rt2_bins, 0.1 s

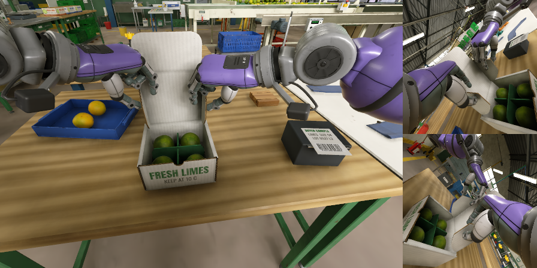R 554 -57 179, 50 31 -81, 18 88 44, 12, tips 14 24 124, 16 59 126, 6 43 74, -10 40 66. L 560 58 196, 42 -22 -88, -51 75 -43, 14, tips 15 -26 124, 15 -69 126, 7 -43 74, -10 -40 66. Base. Head -8 38. Camera 213 -12 360, 78 -11 -62, -14 -99 0

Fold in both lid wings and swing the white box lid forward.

0 126 128 126 126 120 133 232 128 128 128 128 127 128 128 128 128 128 128 128 126 128 126 127 126 129 220 128 128 128 128 128 128 128 128 128 128 128 128 128 128 128 128 128
